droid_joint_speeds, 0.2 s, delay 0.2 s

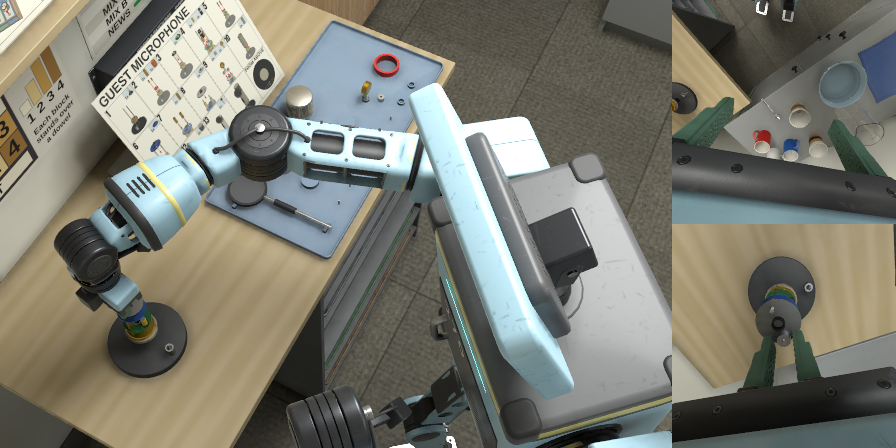R joints 105 27 -100 55 98 -86 -12, 605 -267 202, 0 -1 -100, -63 78 -1, 21. L joints 120 33 -68 107 -61 115 -96, 337 144 454, 0 0 -100, 0 100 0, 110. Torso joints 511. Base. Camera 388 359 1464, -12 -48 -87, -97 24 1

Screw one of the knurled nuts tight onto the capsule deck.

[0.04, 0.04, -0.04, 0.09, 0.02, 0.05, -1.94, 0.81, 0.01, 0.00, 0.00, 0.00, 0.01, 0.00, 0.01, 0.00, -0.001, 0.000, 0.000, 0.00]
